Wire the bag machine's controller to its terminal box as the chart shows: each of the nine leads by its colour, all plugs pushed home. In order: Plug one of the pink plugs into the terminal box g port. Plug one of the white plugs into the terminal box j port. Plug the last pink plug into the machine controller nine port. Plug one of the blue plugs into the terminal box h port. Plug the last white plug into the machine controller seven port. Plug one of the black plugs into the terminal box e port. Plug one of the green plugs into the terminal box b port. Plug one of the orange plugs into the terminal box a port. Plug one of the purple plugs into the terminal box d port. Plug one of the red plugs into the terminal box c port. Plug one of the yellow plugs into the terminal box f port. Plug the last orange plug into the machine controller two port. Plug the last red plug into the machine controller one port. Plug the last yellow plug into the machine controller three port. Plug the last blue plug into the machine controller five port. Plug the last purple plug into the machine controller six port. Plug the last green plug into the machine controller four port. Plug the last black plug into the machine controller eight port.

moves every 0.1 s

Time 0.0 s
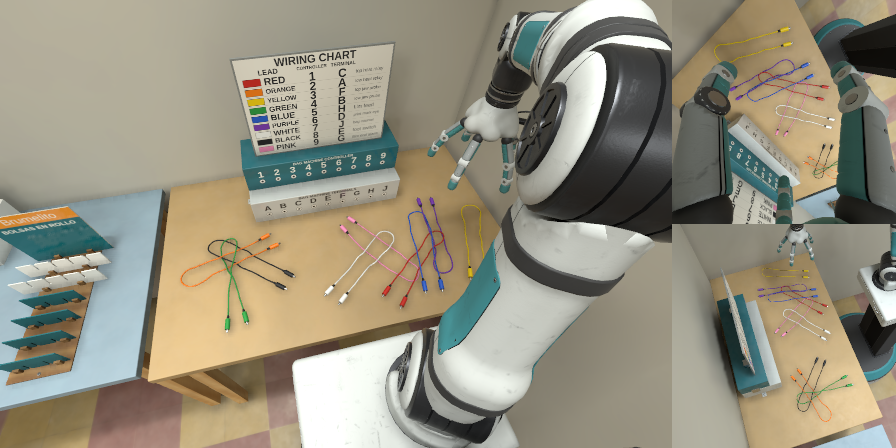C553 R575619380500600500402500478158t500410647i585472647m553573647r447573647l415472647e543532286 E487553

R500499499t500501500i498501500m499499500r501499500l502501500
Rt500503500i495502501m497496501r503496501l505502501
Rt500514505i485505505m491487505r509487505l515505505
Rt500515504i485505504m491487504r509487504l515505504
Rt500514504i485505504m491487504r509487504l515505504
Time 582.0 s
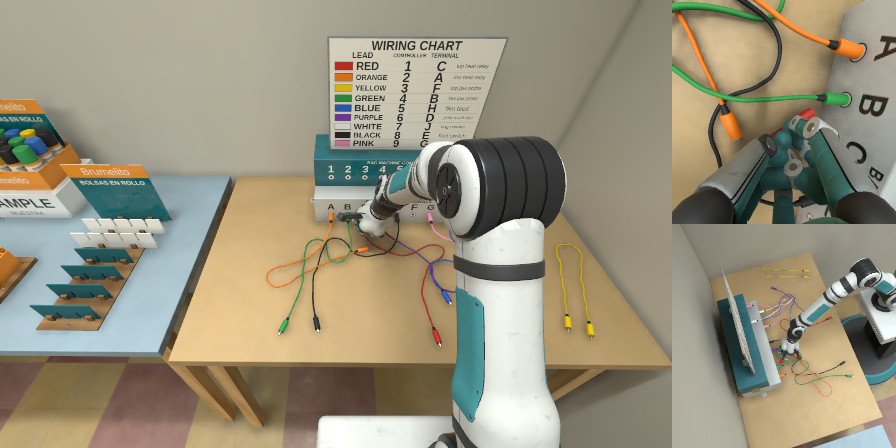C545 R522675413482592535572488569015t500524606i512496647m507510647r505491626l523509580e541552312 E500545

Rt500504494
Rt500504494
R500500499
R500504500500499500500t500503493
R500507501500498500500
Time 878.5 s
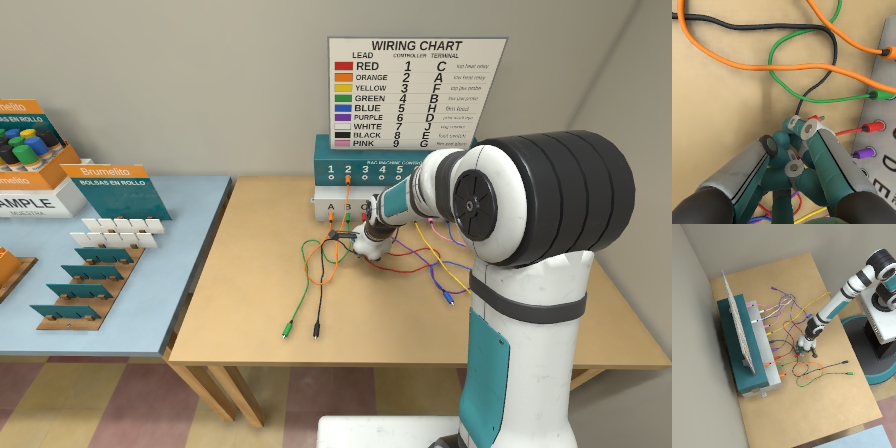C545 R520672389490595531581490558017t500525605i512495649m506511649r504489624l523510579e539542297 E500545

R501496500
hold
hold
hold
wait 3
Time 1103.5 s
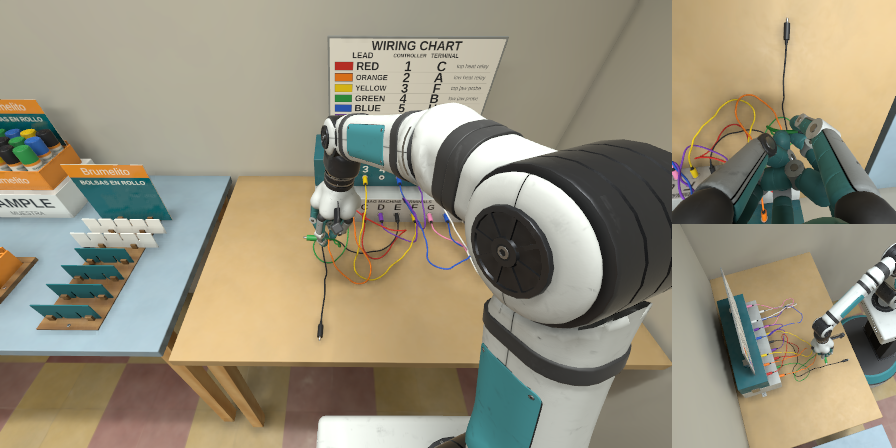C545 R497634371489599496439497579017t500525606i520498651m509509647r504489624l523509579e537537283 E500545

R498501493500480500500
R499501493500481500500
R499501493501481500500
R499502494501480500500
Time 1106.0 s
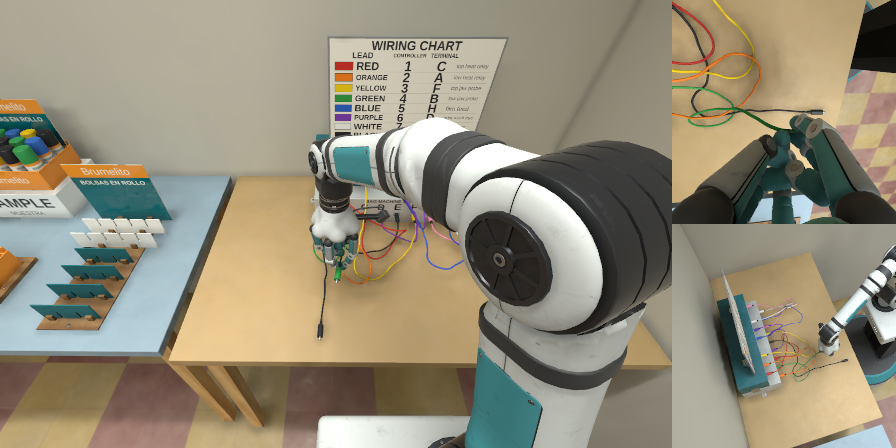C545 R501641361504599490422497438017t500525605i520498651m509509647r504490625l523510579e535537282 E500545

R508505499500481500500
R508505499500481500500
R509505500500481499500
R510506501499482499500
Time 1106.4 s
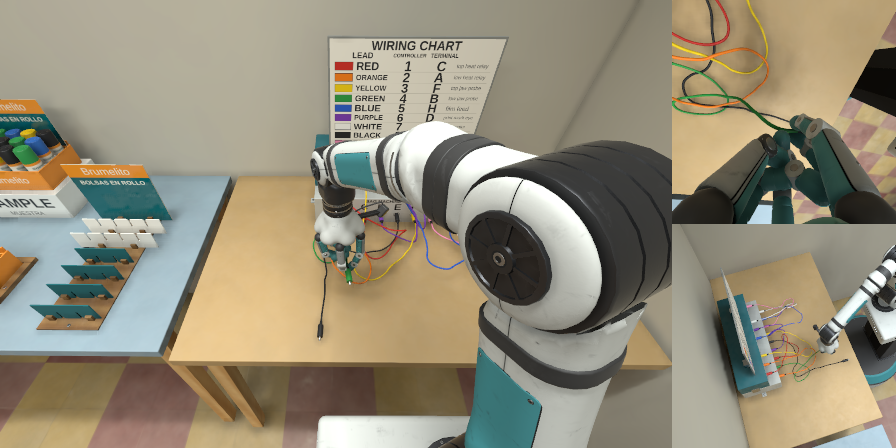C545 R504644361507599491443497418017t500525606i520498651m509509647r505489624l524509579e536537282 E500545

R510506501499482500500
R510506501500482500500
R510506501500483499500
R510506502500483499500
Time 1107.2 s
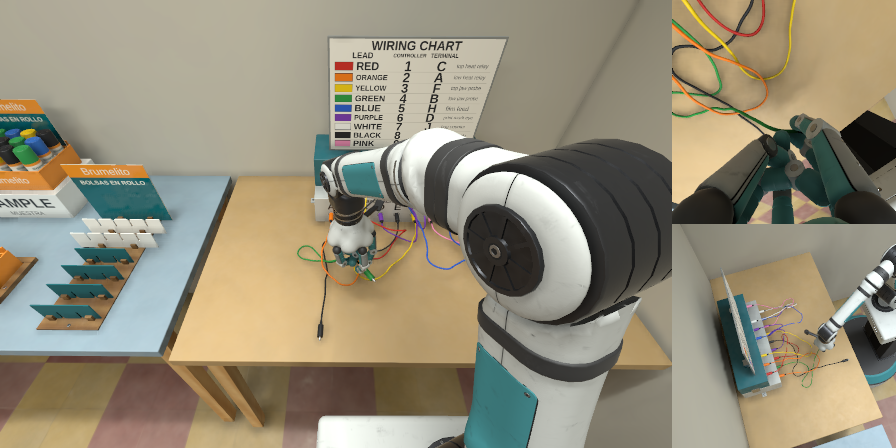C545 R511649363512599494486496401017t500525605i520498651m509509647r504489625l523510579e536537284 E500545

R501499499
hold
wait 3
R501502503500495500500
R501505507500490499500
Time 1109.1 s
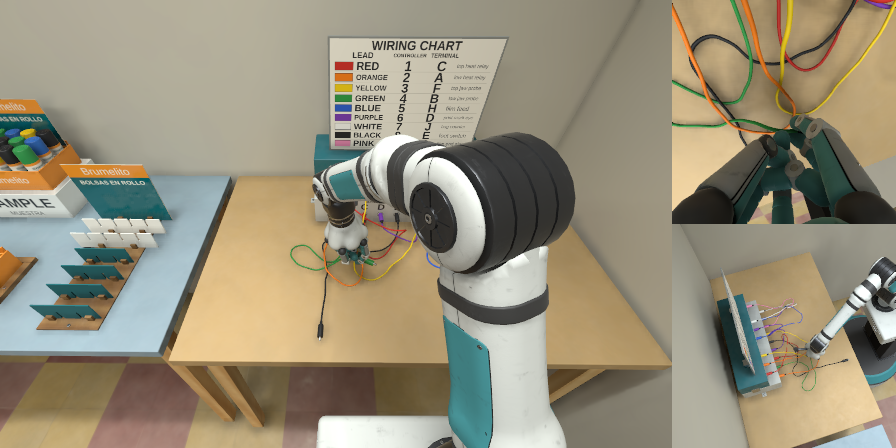C545 R511663378520598501536494407017t500525605i520498651m509508647r504490625l523510579e530544298 E500545

hold
R501500501
R501499499
hold
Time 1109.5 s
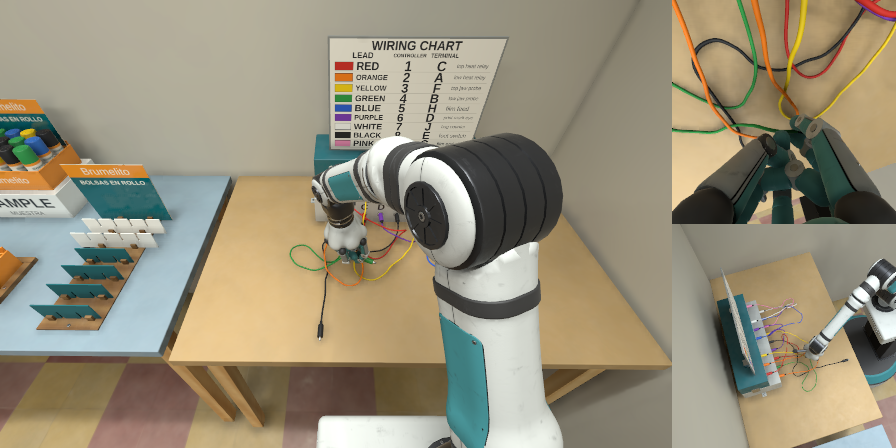C545 R511664379520598502538494408017t500525607i520498651m509508647r505489624l524509579e529545299 E500545

hold
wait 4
R502498499
R502498499500500499500
hold
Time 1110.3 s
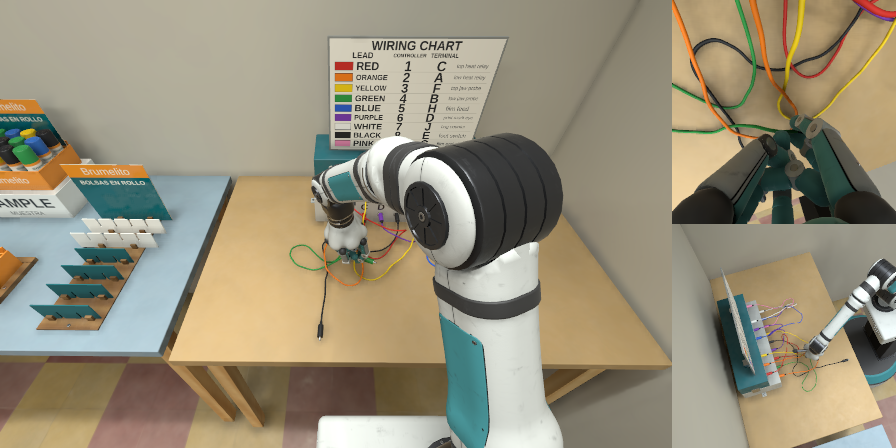C545 R511664379521598502538494408017t500525606i520498651m509508647r504489625l524509579e529545299 E500545

hold
hold
R505501500500501501500
R510503500500502501500
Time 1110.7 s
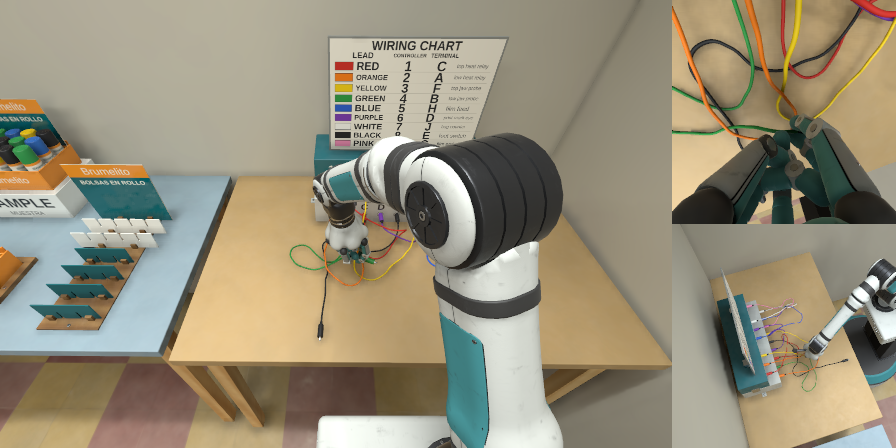C545 R512664379521598502537494407016t500525605i520498651m509508647r504490625l523510579e530545300 E500545

R512504499500502500500
R512504498500503500500
R511504498500503500500
R511505499500503500500
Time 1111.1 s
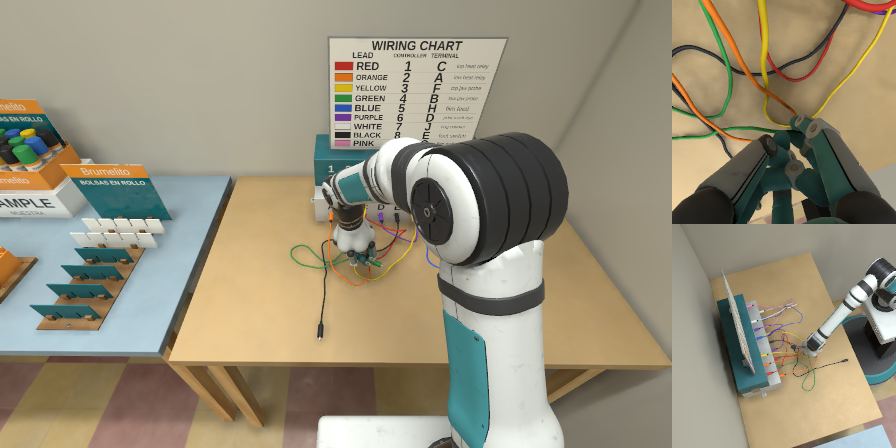C545 R517667379521598501533494406017t500525605i520498651m509508647r504489625l523510579e531545300 E500545

R511506499
R510506499500502499500
R510506498500502499500
R509507498500502499500
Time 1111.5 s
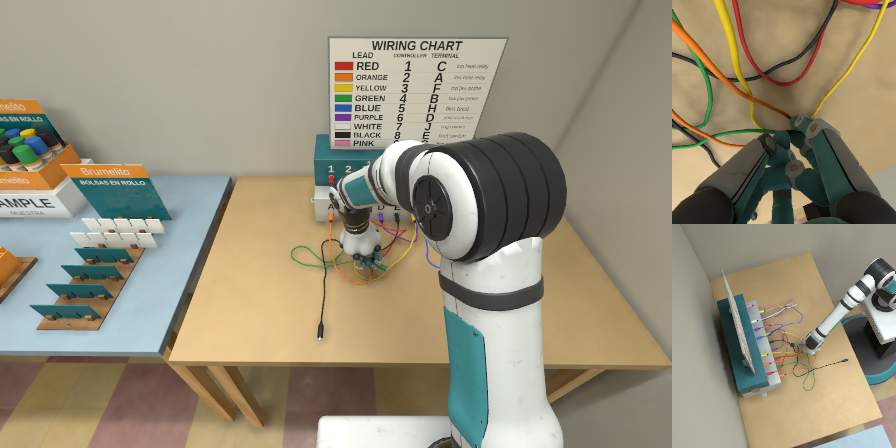C545 R521669379521598500531493405017t500525606i520498651m509508647r505489624l524509579e532546302 E500545

R509507498
R508506498
R505503499500501500500
hold
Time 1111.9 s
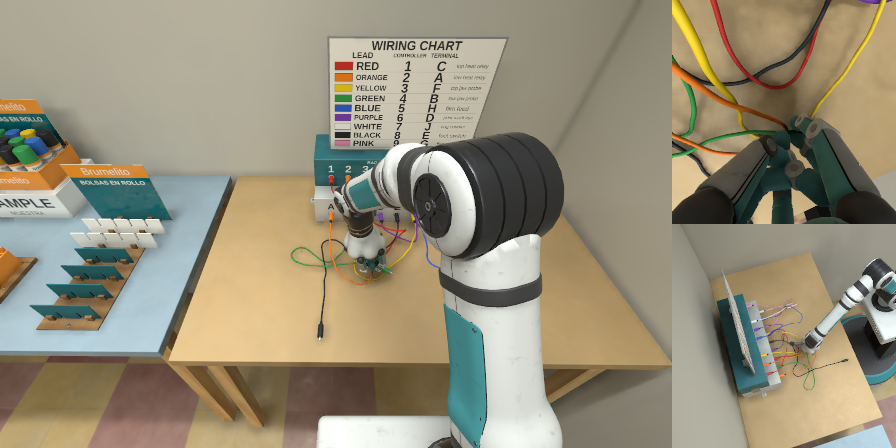C545 R523672379522598500529493405017t500525605i520498651m509508647r504490625l523510579e532547303 E500545

R501499499
hold
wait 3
R502501499
R503504499
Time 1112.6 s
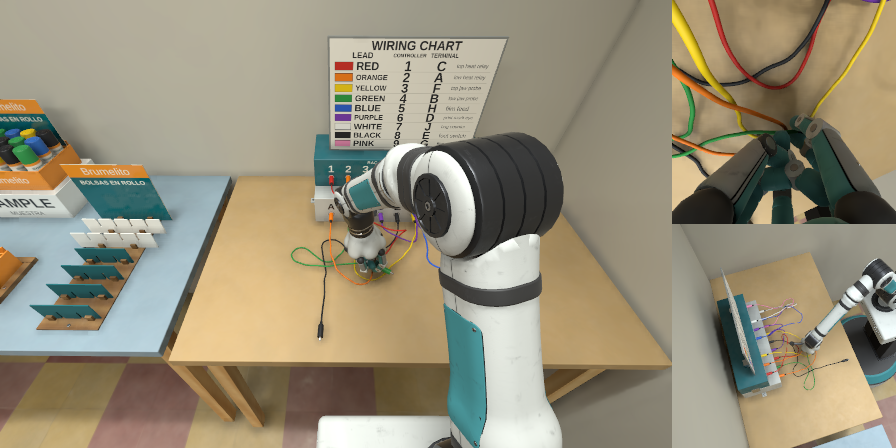C545 R524673378522598500529493405017t500525606i520498651m509508647r504489624l524509579e532547303 E500545

R503505499
R502504499
R502503499
R502502499
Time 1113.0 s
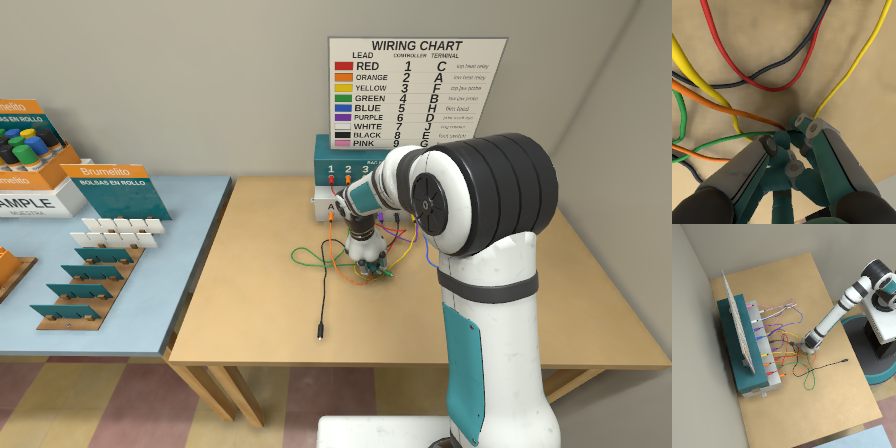C545 R524675378522598499529493405017t500525605i520498651m509508647r504490625l523510579e532547304 E500545

hold
hold
hold
Ri506496500m503506500
Ri505495500
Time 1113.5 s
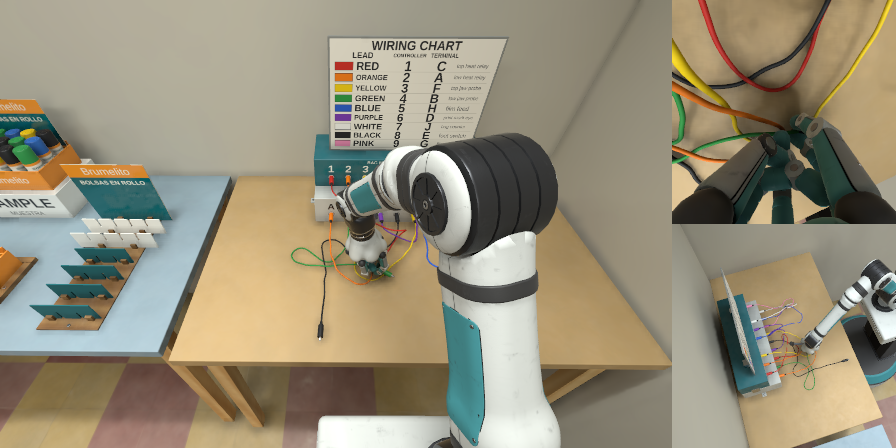C545 R524675378522598499529493405018t500525607i522497651m510510646r505489624l524509579e532548304 E500545

Ri505494500m502507500
Ri503497499m502505500
Rt500503494m500501500
Rt500503494i502499499
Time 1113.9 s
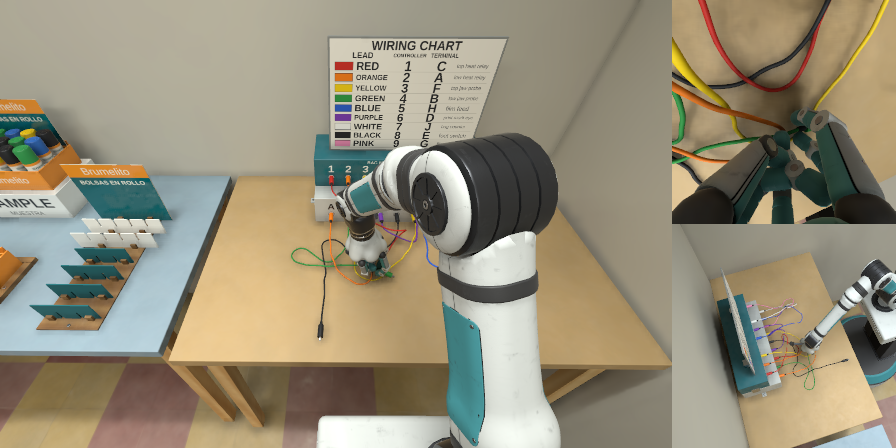C545 R524675378522598500529493405021t500525604i525493650m512515646r504490625l523510579e532547304 E500545

Ri502499498
hold
Ri500499498m499500500
Rt500503494i499500498
Rt500503495
hold
Ri496501500m502503500
hold
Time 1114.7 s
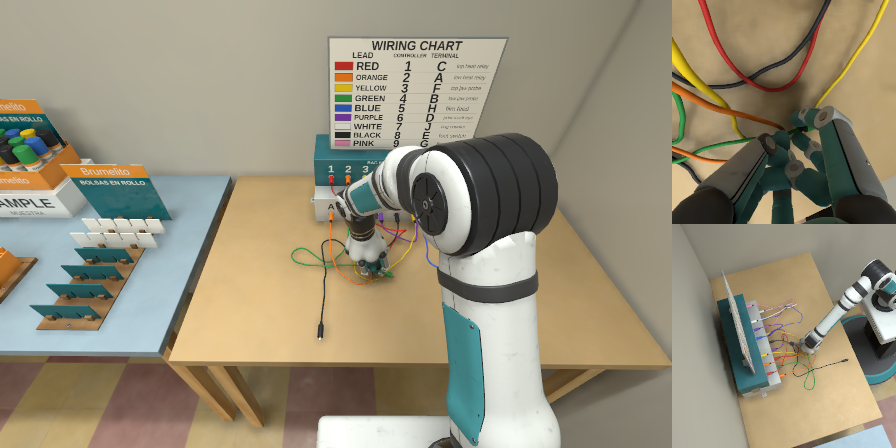C545 R524675378522598499529493405021t500524607i525492647m511515646r505489624l524509578e532547304 E500545

hold
hold
hold
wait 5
R502499500501503502500
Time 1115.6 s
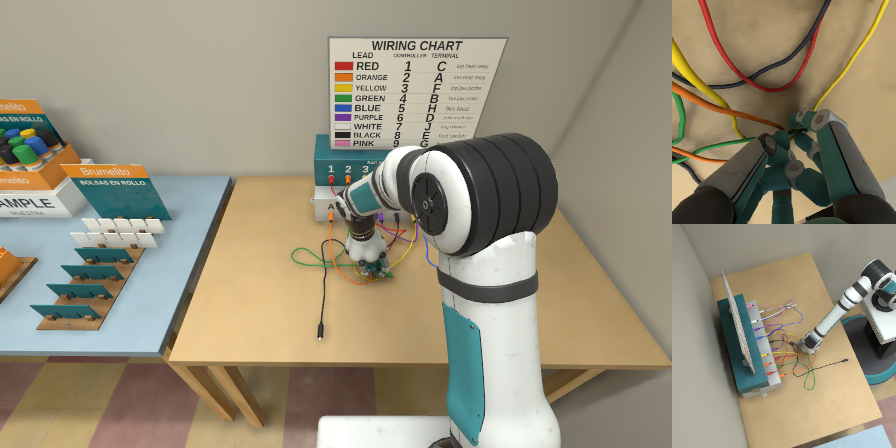C545 R524675378522598499529493405023t500524607i521493647m513518646r505489624l524509578e532547304 E500545

R502499501501507504500
R503499501500508505500
R502499501500508505500
R502499501501508505500
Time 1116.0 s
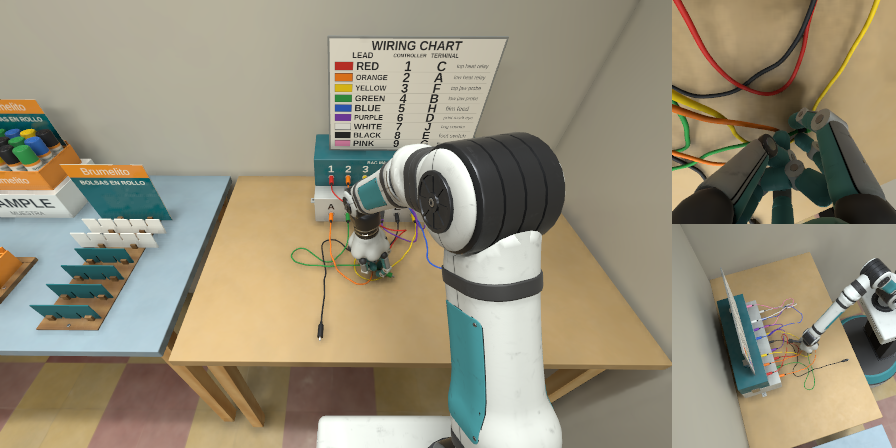C545 R525675379516599498518495402023t500525605i521493647m513518646r504489624l523509579e534547305 E500545

R503499500501508505500
R503499500501508505500
R503499500501508504500
R503500499501507504500
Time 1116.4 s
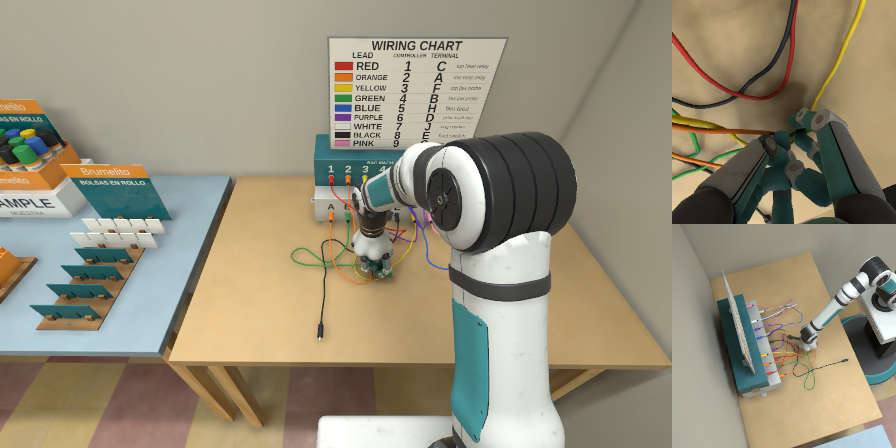C545 R525675380509600498506498400023t500525606i521493647m513518646r505489624l523509578e536547305 E500545

R503500498501506504500
R503500499501504502500
hold
hold
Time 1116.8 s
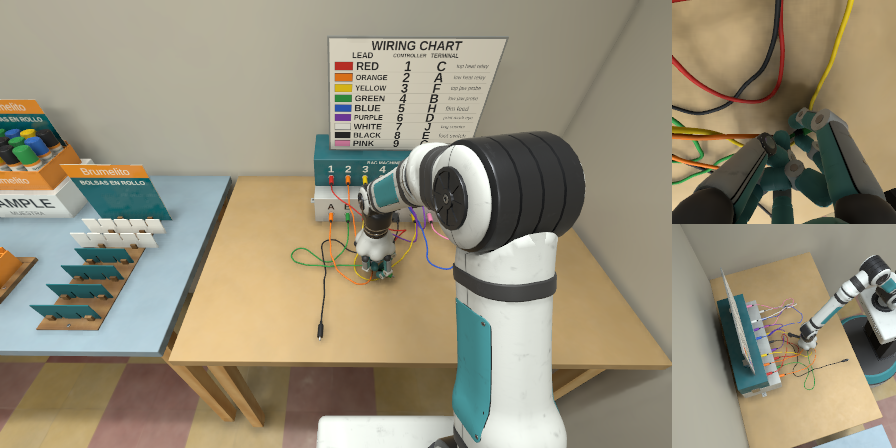C545 R526676380505600499500499400023t500524607i521493647m513518646r505489624l524509578e537547304 E500545

Rt500504493
hold
Rt500503494
Rt500503494
Rt500503494
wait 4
R500499498
hold
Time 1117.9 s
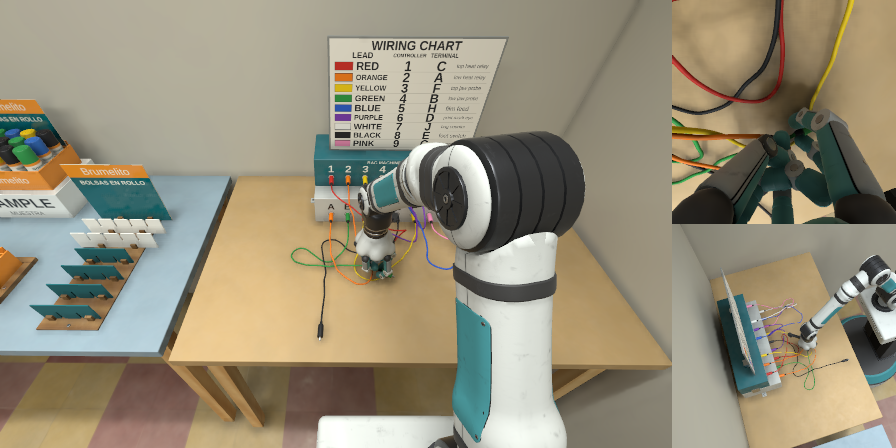C545 R526676379505600499500499400023t500525605i521493647m513518646r504489624l523509579e537547304 E500545

hold
hold
Ri494502500m496495500
hold
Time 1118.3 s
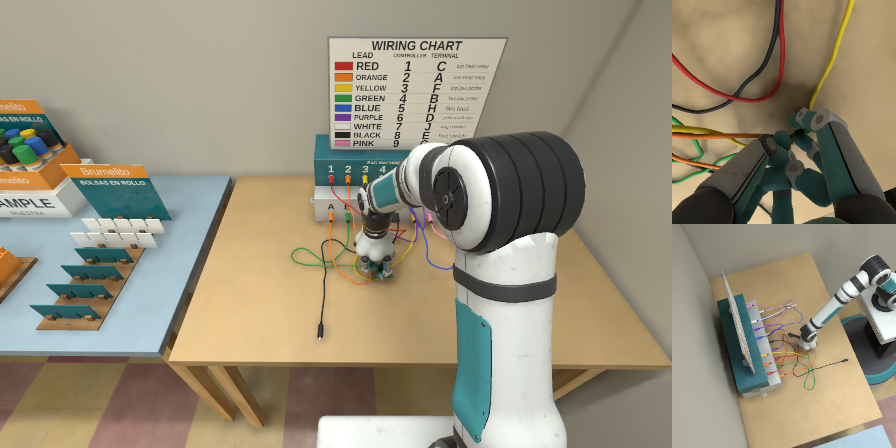C545 R526676379505600499500499400022t500525606i521493647m512517646r505489624l523509578e537547304 E500545

Ri494502500m496495500
Ri494502500m496495499
Ri494502500m496494499
Ri494502499
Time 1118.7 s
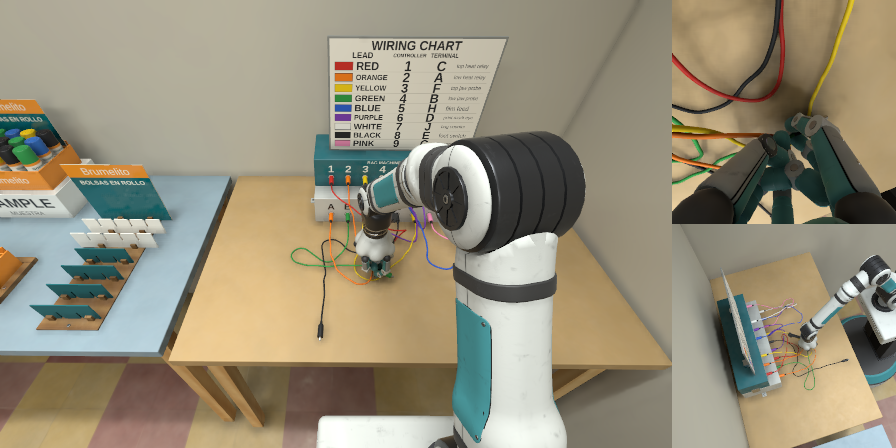C545 R526676379505600499500499400018t500525605i514495648m508512647r504489624l523509579e537547304 E500545

Ri494503499m498494499
Ri494505499m499493499
Ri494506498m500492499
Ri492509496m501490498
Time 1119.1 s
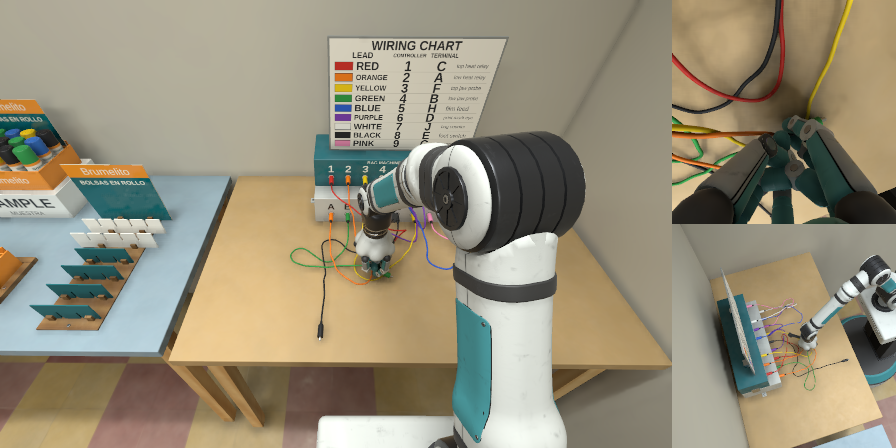C545 R526676379505600499500499400016t500525606i511494649m505510648r504489624l523509578e537547304 E500545

Ri492510494m502489497
hold
hold
R500495499499500499500t500503494i500503498m502499499
